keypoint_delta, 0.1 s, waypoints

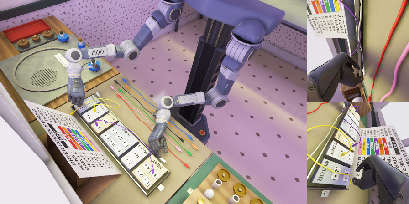R -331 825 638, -28 95 -12, 42 1 -91, 10, tips 15 29 124, 15 65 125, 7 43 74, -10 40 66, -22 39 60. L 99 888 408, 44 57 -69, 83 3 55, 11, tips 15 -29 125, 15 -65 126, 7 -44 75, -10 -40 66, -21 -39 59. Base. Camera 920, 5 78 63, 100 -7 0

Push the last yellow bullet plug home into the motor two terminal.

R509515512476490478488489474t500499500i500500500m500501499r500500500l500500500 L500500500504501502496500497t500500500i500500500m500500500r500500500l501500500 B500500500
